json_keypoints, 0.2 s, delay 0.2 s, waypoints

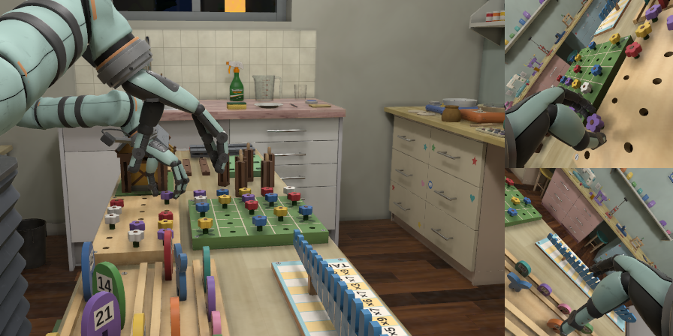R 430 -183 198, 0 0 -100, 100 0 0, 81, tips 13 -10 103, 18 89 104, 3 90 105. L 409 325 26, 0 0 -100, -93 37 0, 35, tips 12 -16 104, 20 -63 105, 6 -63 105. Base. Camera 424 -813 334, 15 96 -22, 99 -15 0
{"right": {"points": [430.2, -182.6, 318.3, 379.6, -182.5, 198.4, 480.2, -182.6, 198.2], "thumb": [12.6, -10.3, 103.3], "index": [17.8, 89.0, 104.3], "middle": [3.4, 89.6, 105.3]}, "left": {"points": [409.0, 324.5, 146.0, 383.7, 334.6, 26.0, 434.7, 314.4, 26.0], "thumb": [12.4, -15.8, 104.3], "index": [20.1, -63.4, 105.4], "middle": [5.7, -63.1, 104.8]}, "base": [0.0, 0.0, 0.000]}

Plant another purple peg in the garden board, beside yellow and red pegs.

{"right": {"points": [430.2, -182.7, 318.3, 379.6, -182.6, 198.4, 480.2, -182.7, 198.1]}, "left": {"points": [409.9, 324.6, 144.6, 397.3, 329.5, 24.6, 422.6, 319.8, 24.6], "thumb": [12.9, -24.2, 104.0], "index": [19.7, -56.0, 105.0], "middle": [5.7, -56.8, 104.9]}, "base": [0.1, -0.2, 0.000]}
